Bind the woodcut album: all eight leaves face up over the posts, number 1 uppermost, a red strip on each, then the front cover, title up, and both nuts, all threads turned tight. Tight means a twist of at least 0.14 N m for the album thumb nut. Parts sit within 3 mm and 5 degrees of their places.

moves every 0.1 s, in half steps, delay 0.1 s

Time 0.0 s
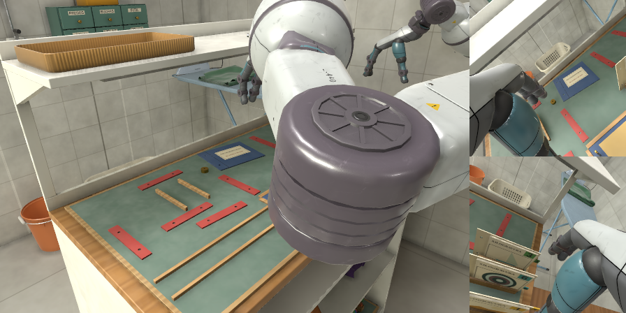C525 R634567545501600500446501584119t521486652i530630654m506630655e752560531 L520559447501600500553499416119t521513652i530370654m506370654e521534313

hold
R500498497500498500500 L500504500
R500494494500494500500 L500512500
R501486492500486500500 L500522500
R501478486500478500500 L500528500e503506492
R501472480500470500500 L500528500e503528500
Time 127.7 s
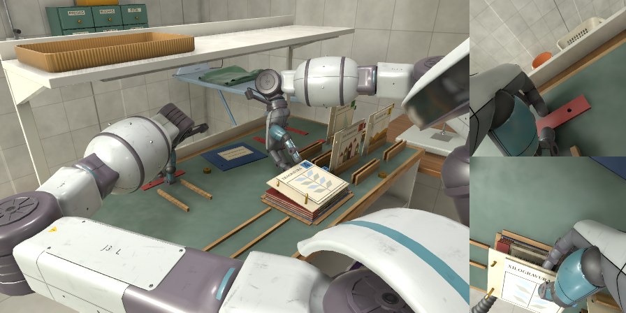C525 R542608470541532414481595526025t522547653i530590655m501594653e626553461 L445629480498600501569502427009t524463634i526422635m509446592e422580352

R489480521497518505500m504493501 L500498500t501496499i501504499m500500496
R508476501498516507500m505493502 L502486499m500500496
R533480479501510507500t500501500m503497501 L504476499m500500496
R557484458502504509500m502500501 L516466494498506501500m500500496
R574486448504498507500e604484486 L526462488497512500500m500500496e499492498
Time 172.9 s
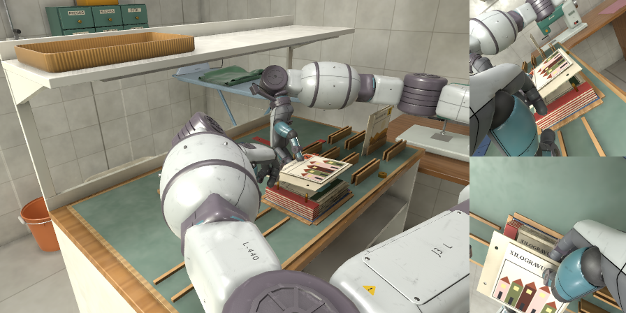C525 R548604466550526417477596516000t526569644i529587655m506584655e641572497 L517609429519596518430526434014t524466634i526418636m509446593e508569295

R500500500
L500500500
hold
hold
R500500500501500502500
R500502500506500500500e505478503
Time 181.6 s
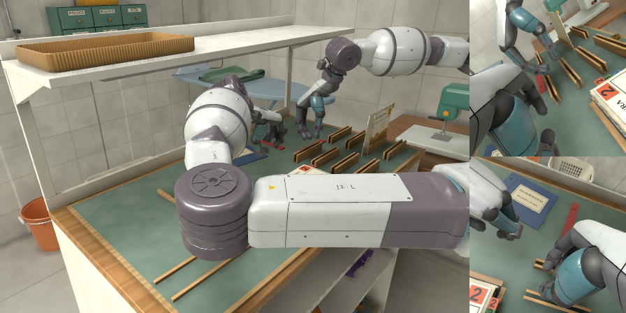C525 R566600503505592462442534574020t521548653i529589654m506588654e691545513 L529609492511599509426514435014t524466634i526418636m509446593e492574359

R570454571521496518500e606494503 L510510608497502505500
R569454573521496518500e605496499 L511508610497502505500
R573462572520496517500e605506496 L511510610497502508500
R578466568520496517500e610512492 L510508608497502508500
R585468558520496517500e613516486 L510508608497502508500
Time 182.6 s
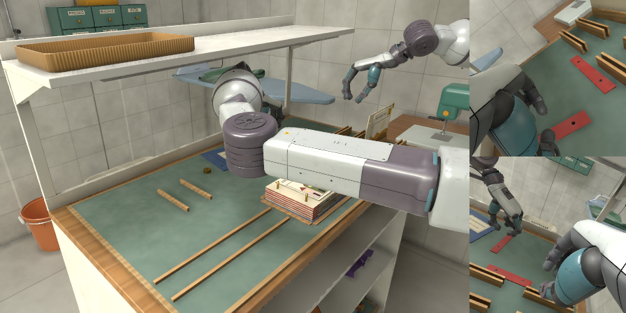C525 R610582533475597498434485573020t521548653i529589654m506588654e752548507 L534616545503600501422503437014t524466634i526418636m509446593e509573418

R604500489509498508500e613526444 L499532508
R597506487508498506500e599526443 L498520501
R576516489505498503500
R553522494503498503500 L500504500
R527522498
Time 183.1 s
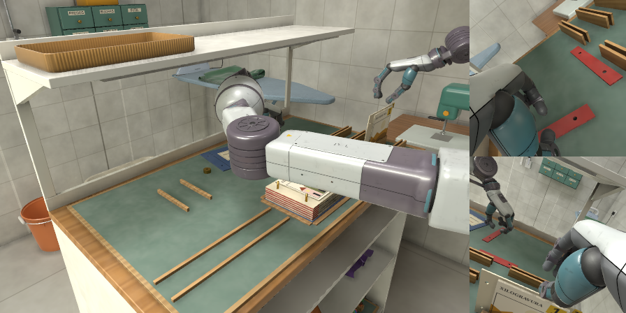C525 R635584530468595505434474571020t521548653i529589654m506588654e782557492 L534622547502600501422502437014t524466634i526418636m509446593e510576421

R510518499
R500510500 L497500500
hold
hold
hold
R500504500 L500504500
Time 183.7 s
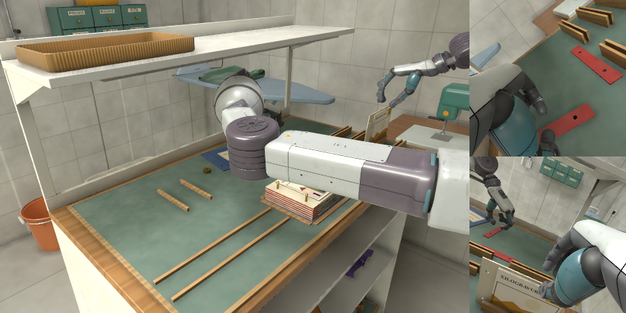C525 R636586530468595505434474571020t521548653i529589654m506588654e784559491 L534622547502600501422502437014t524466634i526418636m509446593e510576421

R500510500 L500510500
R500518500 L500518500
R500526500 L497524500
R500532500 L497524500
R500534500 L498520501
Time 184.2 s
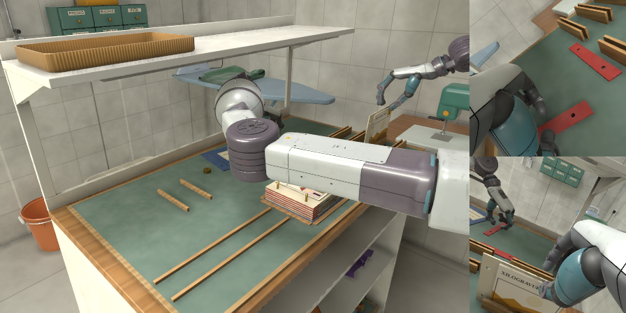C525 R636590530468595505434474571020t521548653i529589654m506588654e784560491 L534625547502600501422502437014t524466634i526418636m509446593e510578421

R500530500 L500512500
R500528500e503504497 L500508500e499496498
R500520500
R500510500 Li500499500
hold
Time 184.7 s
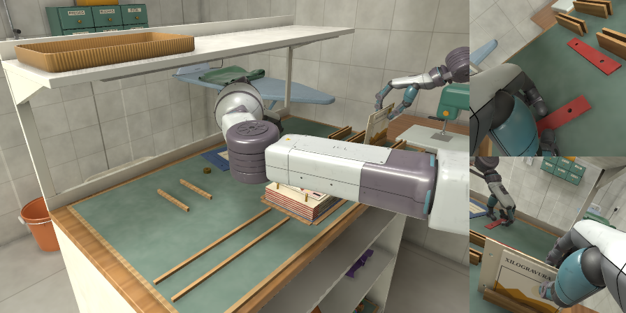C525 R636597530468595505434474571020t521548653i529589654m506588654e784562491 L534629547502600501422502437014t524466634i526418635m509446593e510578421

R500502500
hold
hold
Rt503511496i500493500m500496500 Li499499500
Rt505522490
Rt505521491m500496500
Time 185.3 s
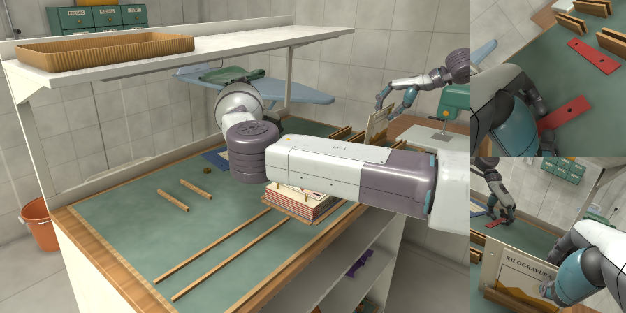C525 R636598530468595505434474571012t523553651i529586654m506586654e784563491 L534629547502600501422502437014t524466633i526418635m509446593e510578421

Rt503513494
Rt503514493i501495500
Rt504519489i501492499m500497500
Rt505523486i501488499m500496500 Lt499500499
Rt505524483i500484497m500493499
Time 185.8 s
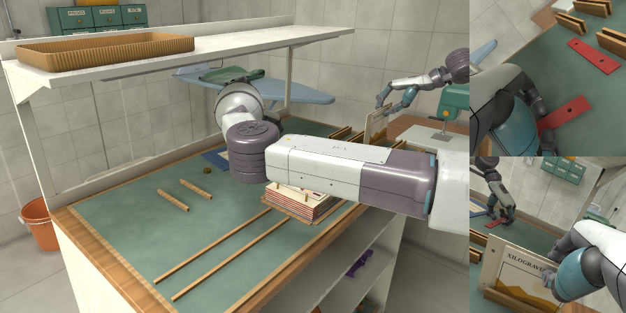C525 R636598530468595505434474571000t526568645i531587656m506586655e784563491 L534629547502600501422502437014t524466633i526417635m509446593e510578421

Rt505525483i499482496m501491498
Rt504524483m501488496 Lt500500501i499500501
R500500500
hold
Rt499502498m499496498 Lt501499500i500501500
Rt499502499m499494497 Lt501495500i501505500
Rt498502499m499493496
Rt499507498m500492496 L500502500t500496500i501505500
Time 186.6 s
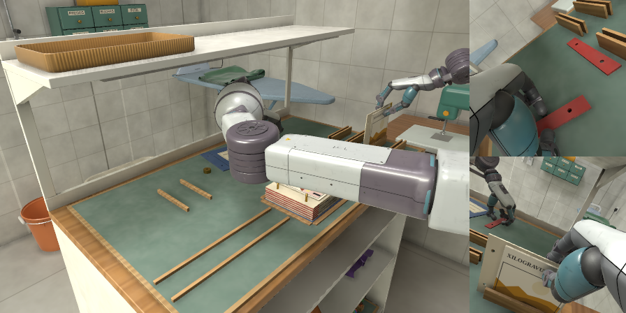C525 R636598530468595505434474570000t526566646i530585656m505585655e785563491 L534629547502600501422502437012t524465633i526419635m509446593e510578421

Rt499511495 Lt500503500i499500500
Rt500516492m501493497 Lt500501499i500502499m500500499
Lt500499498i500503498m500501496
Li501503499
Lt500497499i500503499m500500496
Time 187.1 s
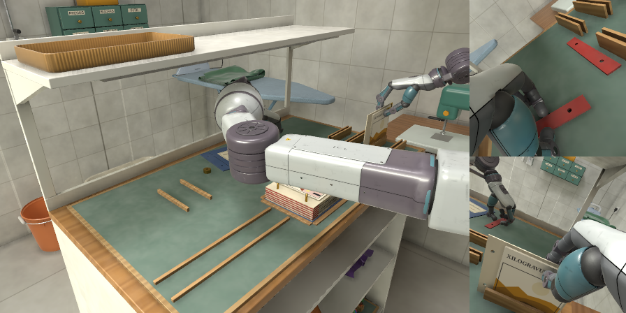C525 R636598530468595505434474570000t525566646i530584656m505584654e785563491 L534629547502600501422502437009t524464633i526422635m509446590e510578421

Lm500500496
Lm500500496
L500500500m500500496
L500496500m500500496
L499486498
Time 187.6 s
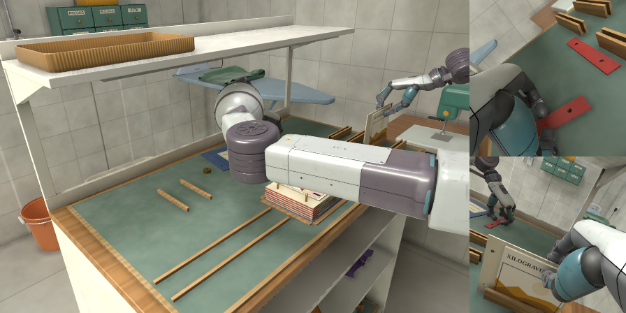C525 R636598530468595505434474570000t525566646i530584656m505584654e785563491 L534629547502600501422502437009t524464633i526423635m509446584e510578421

L499474496i500504499m500499497
L496466480
L491464460500498500500
L485466434
L482472415499498498500e457488415
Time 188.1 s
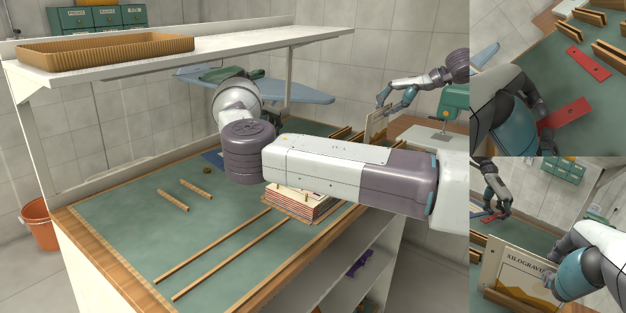C525 R636598530468595505434474570000t525566646i530584656m505584654e785563491 L532621541501600501423502436009t524464633i526423635m509445581e508576417

L483478401e456486401
L487480394497498497500e459490398
L496484392497498497500e464496398
L503484391497498497500e470496399
L514484392497498497500e476494399
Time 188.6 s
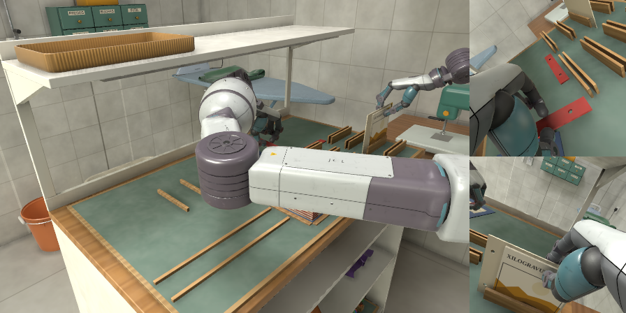C525 R636598530468595505434474570000t525566646i530584656m505584654e785563490 L530615511502600501424502435009t524464633i526423635m509445581e495573385

L523484392e481494402
L531482396e486494408
L535482397496500498500e490494410
L538482398496498498500e495494412
L535480397497498497500e499494411
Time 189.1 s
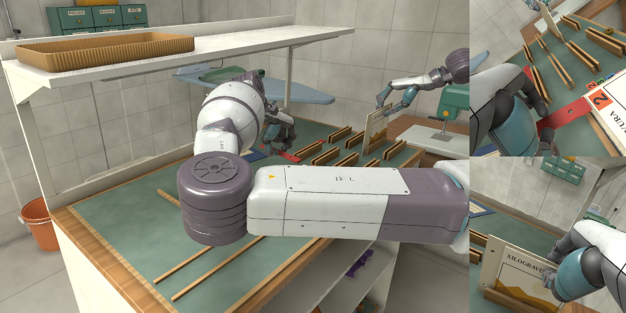C525 R636598530468595505434474570000t525566646i530584656m505584654e785563490 L536611486502600500425502434009t524464633i526423635m509445581e492572365

L528480396e502496402
L518480394497498497500
L507484393
L497486394496498495500
L487492400
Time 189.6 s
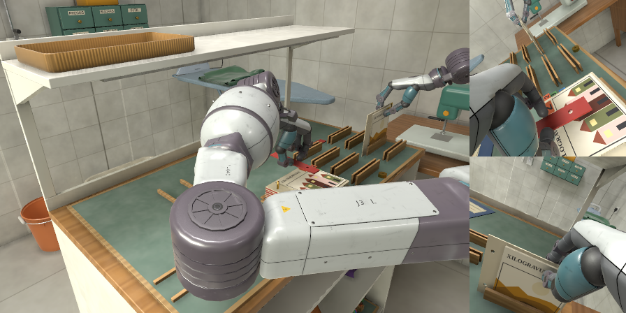C525 R636598530468595505434474570000t525566646i530584656m505584654e785562490 L542606458503600499427502432009t524464633i526423635m509445581e493571338

L483498411
L485508434496498498500
L489516457
L493518480
L498514494
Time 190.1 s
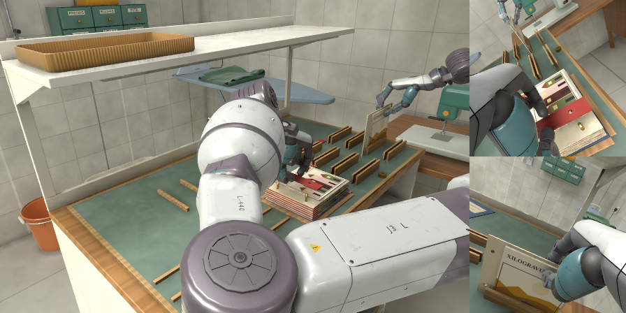C525 R636598530468595505434474570000t525566646i530584656m505584654e785562490 L538608440505600498428502431009t524464633i526423635m509445581e498571316

hold
hold
L500500500
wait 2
L499502498
L496504498
L495508497
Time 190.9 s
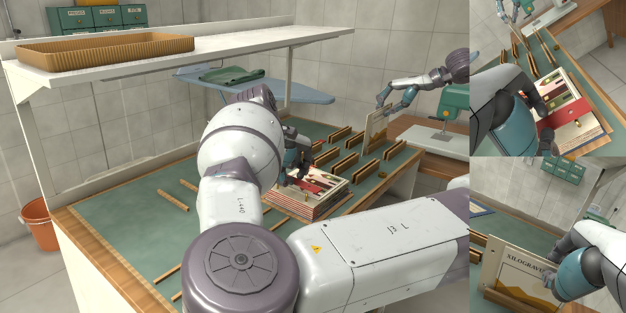C525 R636598530468595505434474570000t525566646i530584656m505584654e785562490 L538609439505600497428502431009t524464633i526423635m509445581e499571315

L495512497500498500500
L496514495
L496516495
L497514497
L500510500
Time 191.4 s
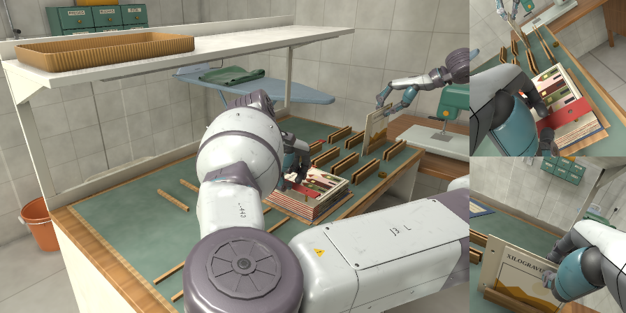C525 R636598530468595505434474570000t525566646i530584656m505584654e785562490 L537613438505600497428502430009t524464633i526423635m509445581e500571313

L500506500
hold
L498502501
hold
hold
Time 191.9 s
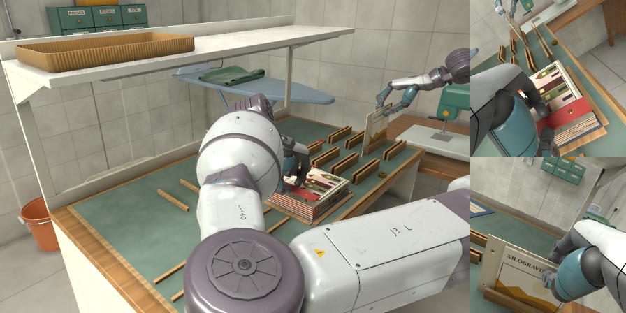C525 R636598530468595505434474570000t525566646i530584656m505584654e785562490 L537614438505600497428502430009t524464633i526423635m509445581e500571313

hold
L501500502501498502500
hold
L502500499500498503500
L500500500500498503500
L501500502500498503500
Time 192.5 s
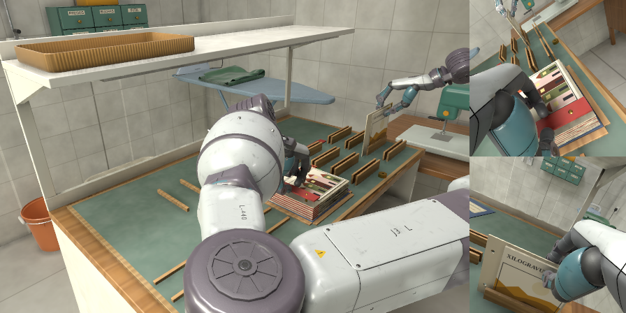C525 R636598530468595505434474570000t525566646i530584656m505584654e785562490 L537614438504600498429501430009t524464633i526423635m509445581e500571313

L500500500500500503500
L500500500500500503500
L500500500500500503500
L500502500500500503500
L500502500500502503500
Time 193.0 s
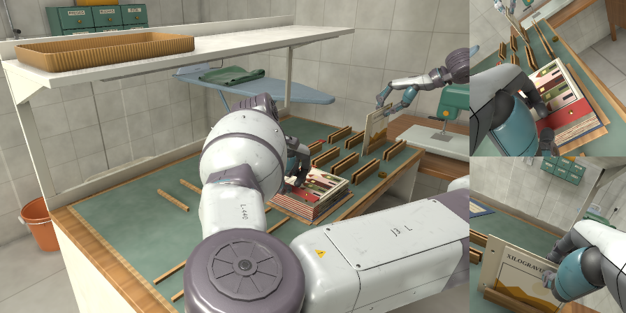C525 R636598530468595505434474570000t525566646i530584656m505584654e785562490 L537614438501600498429499429009t524464633i526423635m509445581e500571313

L500502500498502504500
hold
L501500502500498503500
L501500502500498503500
L501500502500498503500
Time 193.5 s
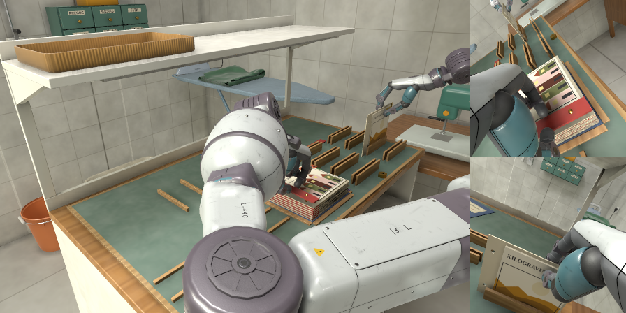C525 R636598530468595505434474570000t525566646i530584656m505584654e785562490 L536614438499600497429497430009t524464633i526423635m509445581e499571314

L500502500500498503500
hold
L500500500
hold
hold
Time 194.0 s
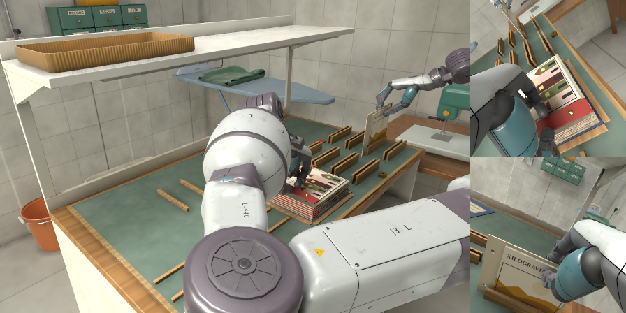C525 R636598530468595505434474570000t525566646i530584656m505584654e785562490 L537614438497600497430496429009t524464633i526423635m509445581e499571314

L500502500501498502500
L500506500503496500500
L500510500506496500500
L498512501507494499500
L498510501507494499500e505504482
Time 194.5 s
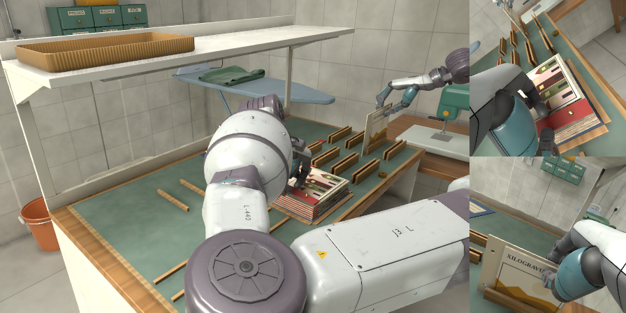C525 R636598530468595505434474570000t525566646i530584656m505584654e785562490 L537616438496600500432497427009t524464633i526423635m509445581e501571311

L500508500e504506486
L500504500503500500500e502504493
Le500500497
hold
hold
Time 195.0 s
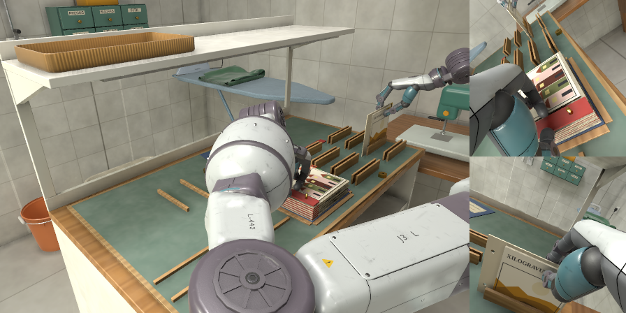C525 R636598530468595505434474570000t525566646i530584656m505584654e785563491 L536617439497600503433500425009t524464633i526424635m509445581e501571309

R500494500 Lt501497499i500502499
R498484501 Lt500499500i500501500
R496468498 Lt500501500i500499500
R491456492497500497500
R476448484493500492500 L500500500i500498500
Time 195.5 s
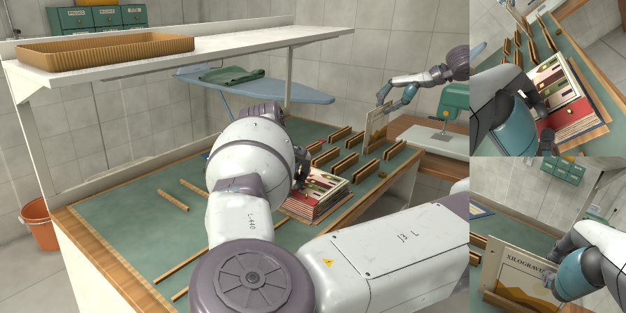C525 R636593530468595505434475571000t525566646i530584656m505584654e783560491 L536617439497600503433500425010t524465634i527424634m509445581e501571309

R456444474489500491500 L500494500t500502500
R436450460485500486500e423442543 L497482500t500503500i499496500m500500501
R422458451481498482500e402436549 L496468498t500501500i499496500m500501506
R416468441479498479500e390436548 L485460492505500496500m500500507
R416480435476500479500e384444543 L471462485508504491500m500500508
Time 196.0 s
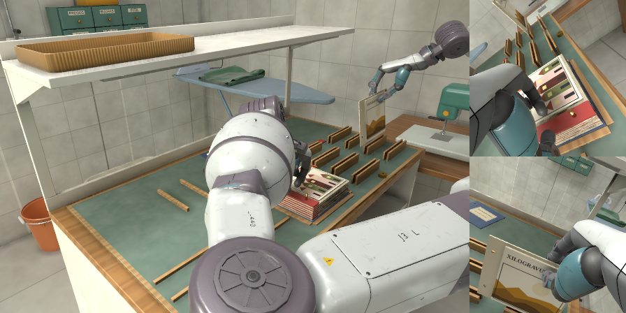C525 R621581520480598492431492572000t525566646i530584656m505584654e762547503 L536612438497600503433500425014t524467633i526419635m509446584e502571309

R418488428476500479500e386450536 L451472474511506485500t500499500m500500506
R423494421476498479500e387458529 L436486466514508480500m500500505
R430502417476498479500e389464522 L433500463516510478500
R436506415476498479500e394468516 L437506467514508480500e518510463
R441514414476498479500e399474512 L453506477509506486500
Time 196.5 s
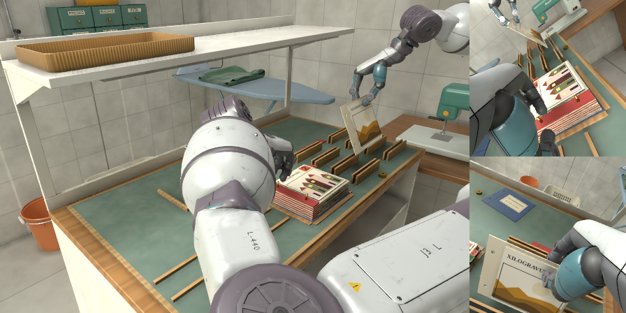C525 R602579499500595470432522570000t525566646i530585656m505584654e732535510 L522608431513598514430519431014t524466633i526418635m509446592e507572297

R445520413475500477500 L473504487506504492500
R445526416473500476500 L489502494
R446530420472498477500
R445534425472498477500e399508503
R446536433472500477500
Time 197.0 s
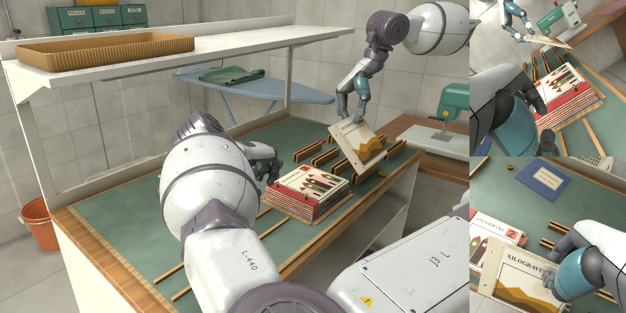C525 R590584478518585451438549562000t525566646i530585656m505584654e709534512 L517608429519597518430526434014t524466633i526418635m509446592e508573296

R446538438472500474500
R446540444472498474500
R447540451472498477500
R449540460472500477500e409542490
R447538472472500477500e410544485
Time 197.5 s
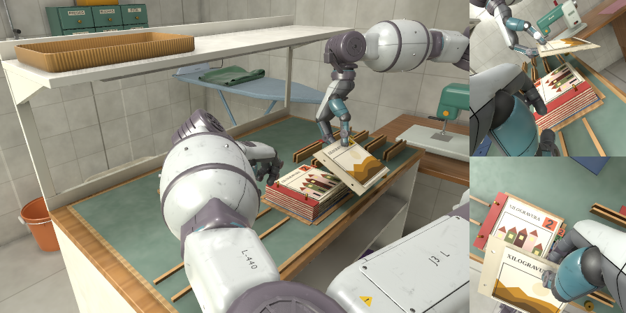C525 R575594460537561430454577543000t525566646i530585656m505584654e678544510 L517608429519597518430526434014t524466633i526418635m509446592e508573296

R440536486472498477500
R432534507475498477500
R425530526476500479500
R425526536480500483500
R435520538485500486500e412536457
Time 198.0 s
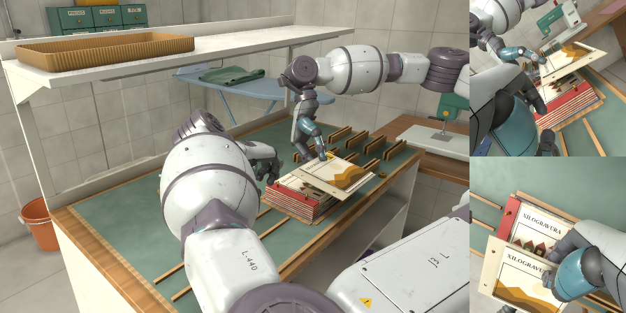C525 R560601459547536419470592524000t525566646i530585656m505584654e657556505 L517608429519597518430526434014t524466633i526418635m509446592e508573296

R453512531489500491500e433520463
R472508519t501506496m501500501
R488504511499498498500t502510493m501500502
Rt502513491m501501503
R500502500500500500500t502517489
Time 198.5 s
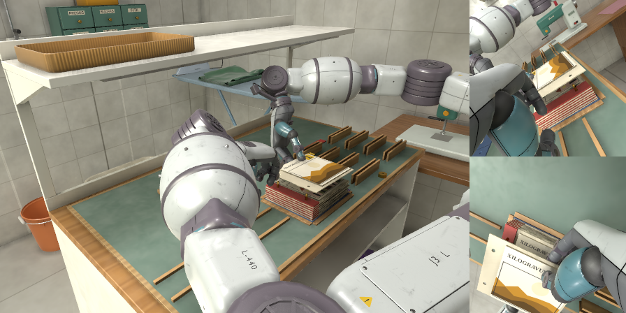C525 R548603465550525417477596516000t526565646i530584656m506584655e642561497 L517608429519597518430526434014t524466633i526418635m509446592e508573296

R500502500t503521487m500499500
Rt503522487m500498497
R500500500502500499500
R498502501505500496500
R496502501511498491500t504520488m499497499
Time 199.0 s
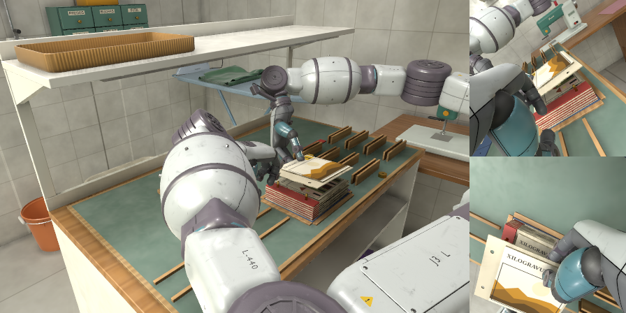C525 R548603466550526417478596517000t526568645i530586656m506586655e641561496 L517608429519597518430526434014t524466633i526418635m509446592e508573296

R494502500516498488500t504519488m499496498
R493502498521498484500m499494498
R493502498522498483500m499492497
R493502495520498483500m500490496
R493502495517498486500m501489495
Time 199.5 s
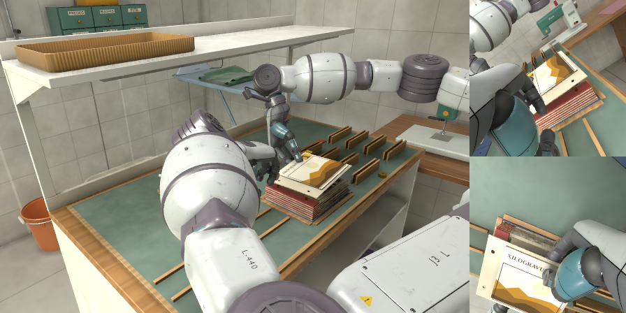C525 R547604466554532422488595530000t526568645i530586656m505586655e635556491 L517608429519597518430526434014t524466633i526418635m509446592e508573296

R497504497512500489500
R497502497509500492500t505519488m501496499
Rm501493498e491488489
Rt506519488m501489497
Rm501484495
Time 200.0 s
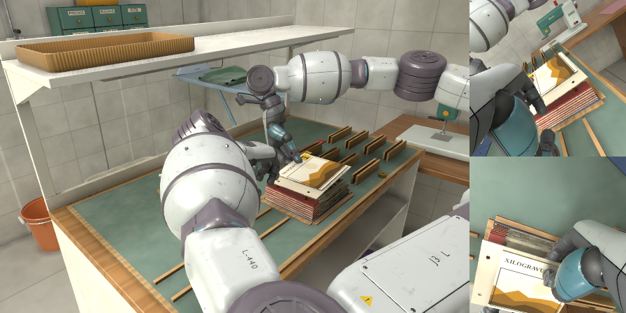C525 R546604465557534425496592539000t525568645i531585656m506589656e630553486 L517608429519597518430526434014t524466633i526418635m509446592e508572296

Rm500484495
Rt506519488m500483494
R500500500498500501500
R501500502495500504500
R504498505489500509500
